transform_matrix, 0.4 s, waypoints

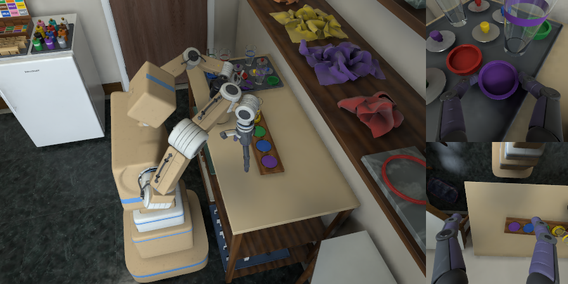R 368 -180 307, 0 0 -100, 0 100 0, 126, tips 0 -74 146, 0 74 147. L 637 535 20, 60 46 -66, 61 -79 0, 69, tips 0 46 146, 0 -40 147. Base. Camera 94 -825 1205, 16 62 -77, 97 -22 2
right matrix: -1.000 0.000 -0.002 0.368 0.000 1.000 -0.002 -0.180 0.002 -0.002 -1.000 0.307; gripper: 0.126; thumb: 0.000 -0.074 0.146; index: 0.000 0.074 0.147
left matrix: 0.520 0.613 0.595 0.637 0.407 -0.790 0.459 0.535 0.751 0.004 -0.660 0.020; gripper: 0.069; thumb: 0.000 0.046 0.146; index: 0.000 -0.040 0.147
base: 0.000 0.000 0.000

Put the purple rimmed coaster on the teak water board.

right matrix: -1.000 0.000 -0.002 0.368 0.000 1.000 -0.001 -0.180 0.002 -0.001 -1.000 0.307
left matrix: 0.524 0.606 0.598 0.637 0.402 -0.796 0.453 0.534 0.751 0.003 -0.661 0.050; gripper: 0.052; thumb: 0.000 0.029 0.144; index: 0.000 -0.018 0.142
